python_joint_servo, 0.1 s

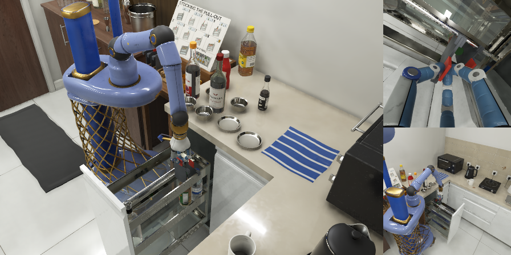R joints 17 57 -12 102 25 24 -116, 469 -197 362, 0 0 -100, 34 94 0, 2, tips 0 -12 146, 5 4 145, -6 4 144. Torso joints 579. Base. Camera 980 -1163 1480, -33 69 -65, 90 43 1
arm.servo_j([0.292, 0.996, -0.201, 1.774, 0.429, 0.421, -2.024])
arm.gripper.move(0.002)
arm.move_thumb(0.000, -0.012, 0.146)
arm.move_index(0.005, 0.004, 0.145)
arm.move_middle(-0.006, 0.004, 0.144)
torso.move(0.579)
base.move(0.000, 0.000, 0.000)

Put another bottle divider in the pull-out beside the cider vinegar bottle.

arm.servo_j([0.309, 1.091, -0.166, 1.730, 0.439, 0.357, -2.026])
arm.gripper.move(0.000)
arm.move_thumb(0.000, 0.000, 0.140)
arm.move_index(-0.007, -0.005, 0.136)
arm.move_middle(0.006, -0.003, 0.136)
torso.move(0.580)
